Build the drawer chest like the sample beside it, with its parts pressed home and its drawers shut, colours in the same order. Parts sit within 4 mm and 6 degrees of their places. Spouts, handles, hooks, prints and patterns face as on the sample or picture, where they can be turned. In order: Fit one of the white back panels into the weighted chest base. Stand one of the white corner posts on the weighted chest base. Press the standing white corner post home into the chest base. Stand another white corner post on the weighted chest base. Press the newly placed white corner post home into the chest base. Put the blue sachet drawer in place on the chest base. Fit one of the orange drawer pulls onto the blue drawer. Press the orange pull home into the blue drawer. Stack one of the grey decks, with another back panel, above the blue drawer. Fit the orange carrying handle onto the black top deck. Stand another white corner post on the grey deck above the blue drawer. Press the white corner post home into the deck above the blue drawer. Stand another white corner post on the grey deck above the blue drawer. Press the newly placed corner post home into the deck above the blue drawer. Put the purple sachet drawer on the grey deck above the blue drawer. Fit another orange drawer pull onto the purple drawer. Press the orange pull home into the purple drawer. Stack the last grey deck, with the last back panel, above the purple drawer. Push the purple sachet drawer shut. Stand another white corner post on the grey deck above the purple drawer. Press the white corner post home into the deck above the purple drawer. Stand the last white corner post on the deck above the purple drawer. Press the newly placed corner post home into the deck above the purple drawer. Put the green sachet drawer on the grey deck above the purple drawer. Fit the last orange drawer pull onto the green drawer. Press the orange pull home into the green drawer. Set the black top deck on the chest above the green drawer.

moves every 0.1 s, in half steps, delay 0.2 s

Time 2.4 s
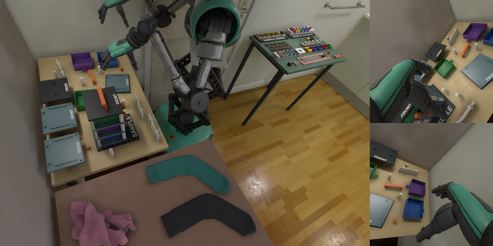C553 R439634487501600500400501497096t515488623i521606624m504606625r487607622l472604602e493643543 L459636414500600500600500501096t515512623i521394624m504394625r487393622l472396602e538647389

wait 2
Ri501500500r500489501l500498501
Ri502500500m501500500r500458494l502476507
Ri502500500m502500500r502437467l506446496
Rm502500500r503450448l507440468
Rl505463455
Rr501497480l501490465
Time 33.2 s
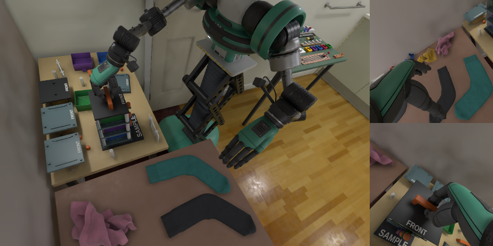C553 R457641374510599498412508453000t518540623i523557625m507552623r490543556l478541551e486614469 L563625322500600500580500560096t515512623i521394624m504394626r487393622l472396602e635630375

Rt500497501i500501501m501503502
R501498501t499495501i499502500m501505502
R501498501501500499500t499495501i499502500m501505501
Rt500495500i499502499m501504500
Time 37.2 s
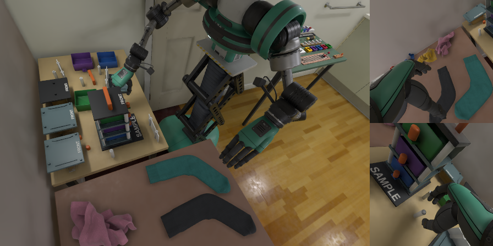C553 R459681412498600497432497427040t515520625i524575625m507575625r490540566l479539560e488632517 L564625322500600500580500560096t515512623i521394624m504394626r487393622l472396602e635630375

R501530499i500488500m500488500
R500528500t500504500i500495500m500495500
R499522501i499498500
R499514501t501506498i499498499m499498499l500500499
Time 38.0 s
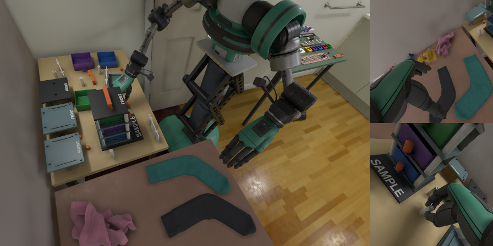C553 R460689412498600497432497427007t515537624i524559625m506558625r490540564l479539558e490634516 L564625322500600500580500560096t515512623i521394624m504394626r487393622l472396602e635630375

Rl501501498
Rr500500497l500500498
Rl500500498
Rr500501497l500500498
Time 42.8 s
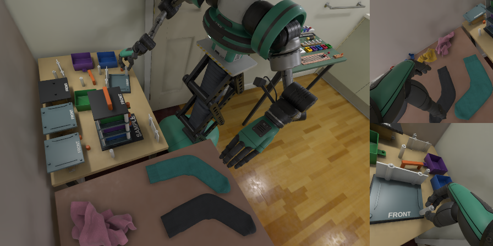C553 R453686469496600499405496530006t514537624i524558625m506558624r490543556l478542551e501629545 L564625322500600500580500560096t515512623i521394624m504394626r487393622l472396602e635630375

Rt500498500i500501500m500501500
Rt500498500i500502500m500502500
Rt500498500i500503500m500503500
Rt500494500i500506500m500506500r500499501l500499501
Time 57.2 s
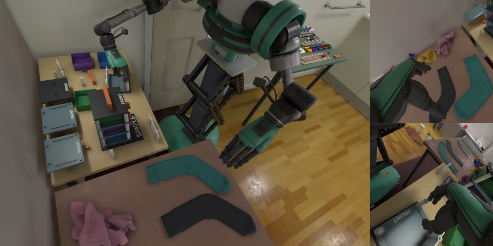C553 R453677443501600499569499427044t514517624i524576625m506576625r490541565l479540559e480619527 L564625322500600500580500560096t515512623i521394624m504394626r487393622l472396602e635630375

R500504500
R501510499
R501512499
R501514501
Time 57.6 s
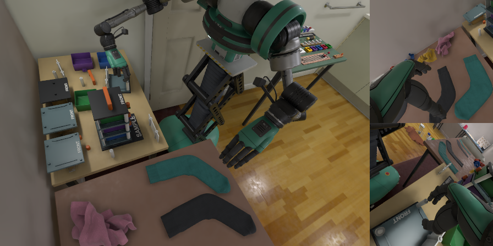C553 R453678443501600499569499427044t514517624i524576625m506576625r490540566l478539559e480620526 L564625322500600500580500560096t515512623i521394624m504394626r487393622l472396602e635630375

R500516503501502501500
R500520506503500500500
R501528507i500501501
R501532507504500501500
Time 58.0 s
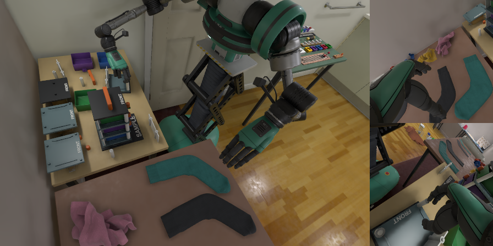C553 R453680443501600499568499427044t514517624i524575624m506576625r490540566l478539559e481620526 L564625322500600500580500560096t515512623i521394624m504394626r487393622l472396602e635630375

R501534510
R500536511507500501500i500501502
hold
R499536510i501502502
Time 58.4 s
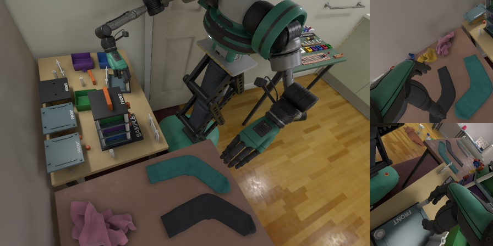C553 R454680443502600498568497427043t514517624i523575624m506576625r490540566l478539559e481621526 L564625322499600500580501560096t515512623i521394624m504394626r487393622l472396602e635630375

Ri502502502
Ri502502503
R499534510t501503500i501503502m500498500
R499524507t501504500i500500501
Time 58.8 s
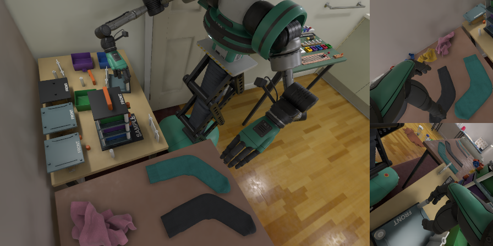C553 R453680443503600498568497427044t514517624i523575624m506576625r490540566l478539559e481621525 L564625322499600500580501560096t515512623i521394624m504394626r487393622l472396602e635630375

R499514504506498506500t501507500i500498500m500497500r500500499l500500499
R499506501503500506500r500500498
R499498501l501500498
R496480501r500501498
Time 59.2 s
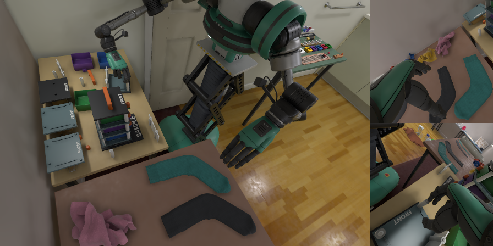C553 R453680443502600499568497427037t515522624i523576625m506573625r490540565l478539559e481621526 L564625322500600500580500560096t515512623i521394624m504394626r487393622l472396602e635630375

R493464501503496503500
R476462501508486506500t500505499i500495499m500496499
R459474504516478507500t500506498i500495499m500495499r500500499l500501499
R451490513518472507500t499496501i500499501m500500501r500500502l500500502
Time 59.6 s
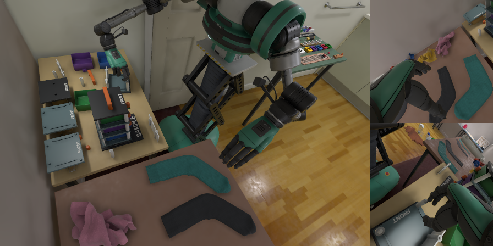C553 R452675444500600501570500428033t516525624i523574625m506572625r490541563l479539557e479618525 L564625322500600500580500560096t515512623i521394624m504394626r487393622l472396602e635630375

R453502524518470507500t499494501l500500502
R460506537517468506500
R468508547514466506500m500501500r500499502l500500501
R473510555511466506500
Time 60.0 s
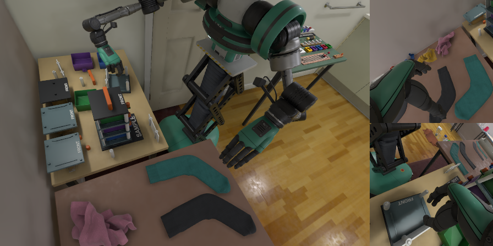C553 R442673448494599513583512445033t515523624i523572626m506571626r490541565l479539559e475615515 L563625322500600500580500560096t515512623i521394624m504394626r487393622l472396602e635630375

R476510561510466504500
R477512565510466504500
R479514566510466504500
R482514569510466504500
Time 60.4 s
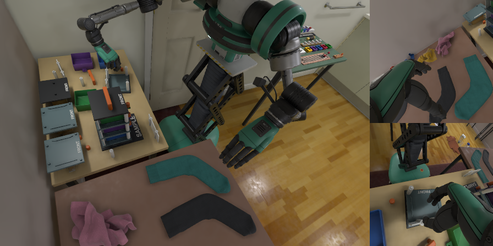C553 R435676460486597518593519469034t515522624i523572626m506572625r490540566l479539559e473612515 L564625322500600500580500560096t515512623i521394624m504394626r487393622l472396602e635630375

R483512571510466504500
R486510571507466504500
R489510571506464503500
R489508571507464501500e503482540
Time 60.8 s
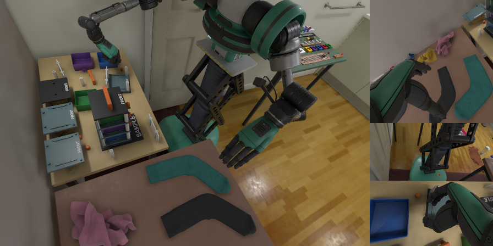C553 R431678475478596519597523495034t515522624i523572626m506572625r490540566l479539559e474611522 L564625322500600500580500560096t515512623i521394624m504394626r487393622l472396602e635630375

R490504566507466501500
R497498562507466499500
R506496557506466494500
R513500544506472492500
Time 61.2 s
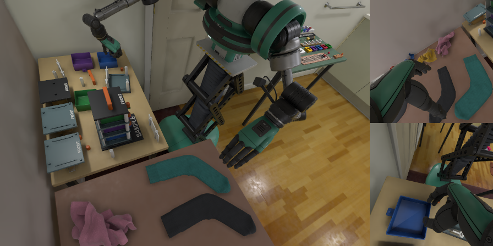C553 R429680490472594517595524522034t515522624i523572626m506572625r490540566l479539559e475607531 L564625322500600500580500560096t515512623i521394624m504394626r487393622l472396602e635630375

R517510528504480490500
R511524514503488494500
R504534504
R501526499
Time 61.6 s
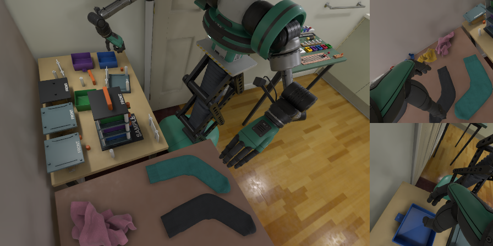C553 R431681498474596515590518540034t515522624i523572626m506572625r490540566l479539559e476606535 L564625322500600500580500560096t515512623i521394624m504394626r487393622l472396602e635630375

hold
hold
hold
R499508501t500505500i500493499m500495500
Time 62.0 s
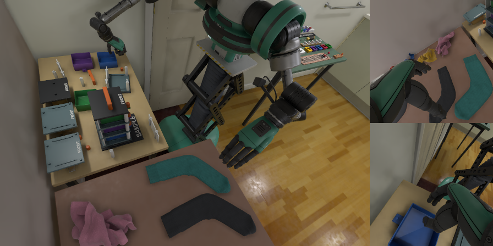C553 R432685498474596515590518541034t515522624i523572626m506572625r490540566l479539559e476608533 L563625322500600500580500560096t515512623i521394624m504394626r487393622l472396602e635630375

R497518503499500499500
R499528501i500494500m500495500
R499530499t500504500i500496500m500495500
R501528499i500496500m500495500
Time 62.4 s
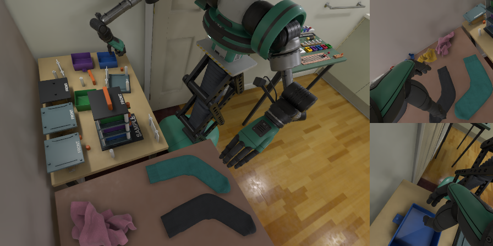C553 R431688498475596514590517541025t515526624i523566625m506567625r490540566l479539559e476609532 L564625322500600500580500560096t515512623i521394624m504394626r487393622l472396602e635630375

R501520501t500503500i500495500m500495500
R500512500t500504500i500495500m500495500
R500506500t500504500i500495500m500495500
Rt500504500i500495500m500495500
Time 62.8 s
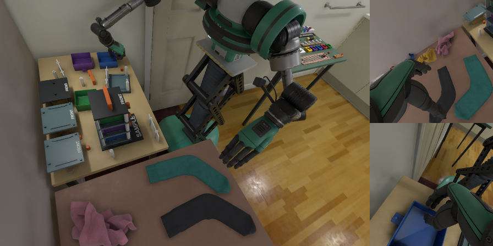C553 R431693498475596514590517541016t515530624i523560625m506561626r490540566l479539559e477611530 L564625322500600500580500560096t515512623i521394624m504394626r487393622l472396602e635630375

R500502500t500504500i500495500m500494500
R500500500t500504500i500495500m500494500
Rt500504500i500495500m500495500
Rt500504500
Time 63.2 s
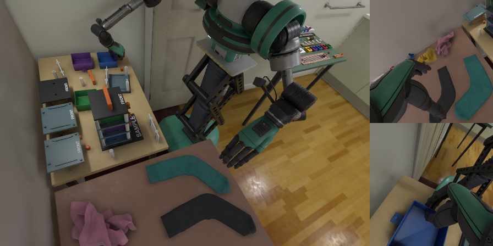C553 R431694498475596514590517541005t515535624i524554626m506555626r490540566l479539560e477611530 L564625322500600500580500560096t515512623i521394624m504394626r487393622l472396602e635630375

Rt500503499i500498499m500498499
Rt501510497i499496498m500495497r500501498l500500498
Rt502516494i498493497m499492496r500500497
Rt502517493i498492496m499492495l501500497
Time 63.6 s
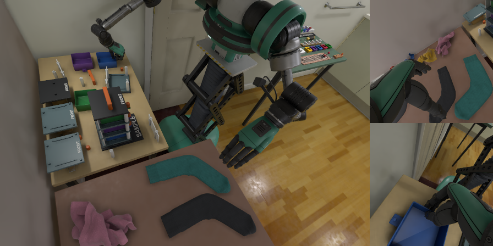C553 R431694498475596514590517541001t515536625i524552626m506552626r490540566l479539559e477611530 L564625322500600500580500560096t515512623i521394624m504394626r487393622l472396602e635630375

Rt502517494i498491497m499491496r500500497
R500496500r500500497l501501498
R500478500500502500500r500500497l500500498
R501460499500508500500r500500497l500500498
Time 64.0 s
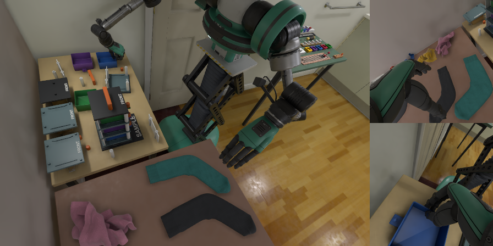C553 R431694498475596514590517541000t515538624i524551625m507551625r491540563l479539556e477611530 L564625322500600500580500560096t515512623i521394624m504394626r487393622l472396602e635630375

R504462499500520500500
R506474497500532500500t502518493m499492495r500500497l500501498
R506486497500538500500
R508492494500538500500
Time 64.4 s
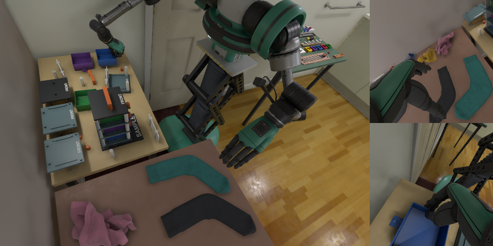C553 R432687498477596517593517531000t515537624i524550625m507551626r491540559l479540554e476609532 L564625322500600500580500560096t515512623i521394624m504394626r487393622l472396602e635630375

R510494490500538500500r499501499l500501498
R510490484499538501500
R511484475499538501500
R513480467500538500500r500502499
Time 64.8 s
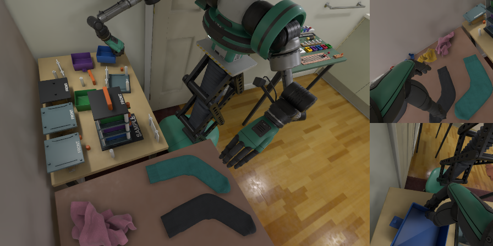C553 R434686497483596523598517504000t515537624i524550626m507551625r490540557l479541552e477610532 L563625322500600500580500560096t515512623i521394624m504394626r487393622l472396602e635630375

R516476459499538499500
R517470452499538499500
R518464442499540499500e496494496
R520462435499538499500
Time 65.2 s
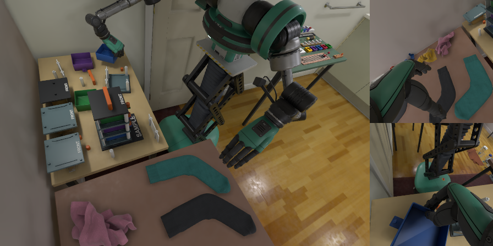C553 R437681489490596527596517476000t515538624i524550626m507551625r490542556l478541551e476610532 L564625322500600500580500560096t515512623i521394624m504394626r487393622l472396602e635630375

R521458431500538500500
R524454425499538499500
R521456425497540500500
R518460425497540500500
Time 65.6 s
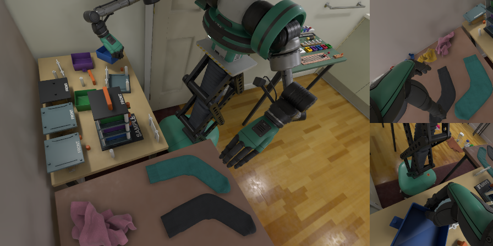C553 R442672475499596528585516450000t515538624i524550626m507551625r490542556l478541551e475610530 L564625322500600500580500560096t515512623i521394624m504394626r487393622l472396602e635630375

R518466428499538499500
R518472431497538497500
R515482436496540499500t503518494r500501499
R511490441496540499500
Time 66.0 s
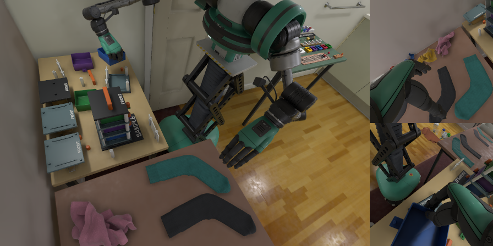C553 R446664459508596526567515427000t515538624i524550626m507551625r490542556l478541551e475611526 L564625322500600500580500560096t515512623i521394624m504394626r487393622l472396602e635630375

R508498446496538499500
R507510450496538499500
R504526456497538500500e506510500
R503538463497534500500
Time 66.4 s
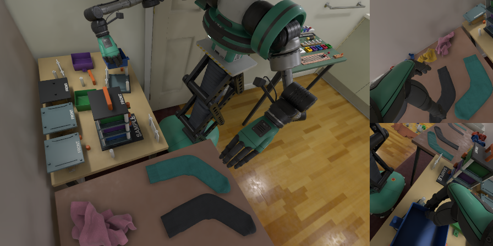C553 R449663446516597520544512411000t515538624i524550626m507551625r490543556l478541551e476613525 L564625322500600500580500560096t515512623i521394624m504394626r487393622l472396602e635630375

R503542477497520500500
R500542492497508500500
R499526499499502501500
R501510501
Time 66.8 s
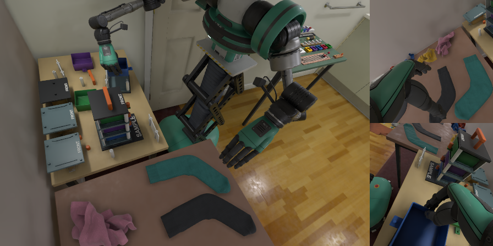C553 R450671439520597515525510404000t515538624i524550626m507551625r490543556l478541551e477616524 L564625322500600500580500560096t515512623i521394624m504394626r487393622l472396602e635630375

R501500501
hold
hold
hold
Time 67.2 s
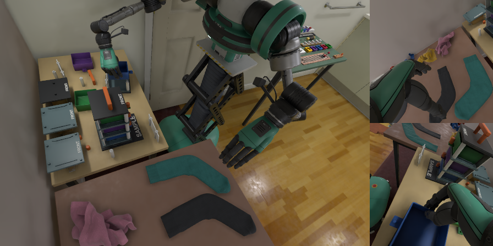C553 R450673439520597515524510404000t515538624i524550626m507551625r490543556l478541551e478616524 L564625322500600500580500560096t515512623i521394624m504394626r487393622l472396602e635630375

R499498499503502500500
R499500499507504499500
R499500499508506500500
R500500500508506500500
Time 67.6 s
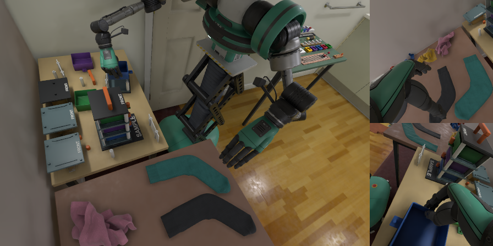C553 R450673439520597516523511403000t515538624i524550626m507551625r490543556l478541551e477616523 L564625322500600500580500560096t515512623i521394624m504394626r487393622l472396602e635630375

Rt504518493
R500500500
hold
hold
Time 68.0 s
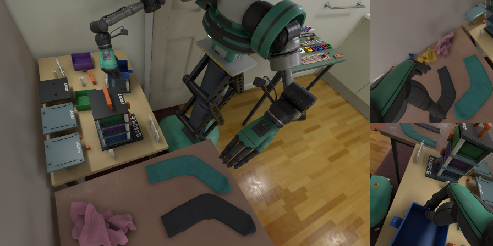C553 R450673439521596520521515403000t516538624i524550626m507551625r490543556l478541551e477616523 L564625322500600500580500560096t515512623i521394624m504394626r487393622l472396602e635630375

R500502500501498499500
R501508499501496499500
R501514499
R500522500
